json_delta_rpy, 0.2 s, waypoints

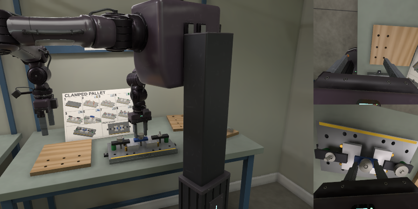R 304 4 93, 0 0 -100, 12 99 0, 44. L 347 410 227, 0 0 -100, 91 -41 0, 102. Base. Camera -537 547 525, 76 -59 -27, -62 -79 -2

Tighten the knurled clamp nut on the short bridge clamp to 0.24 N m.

{"right": {"position": {"x": 0.4, "y": 0.4, "z": -0.4}, "grip": 0.04}, "left": {"position": {"x": -0.1, "y": 0.3, "z": -0.1}, "rotation": {"roll": 0.1, "pitch": 0.0, "yaw": 0.0}}}
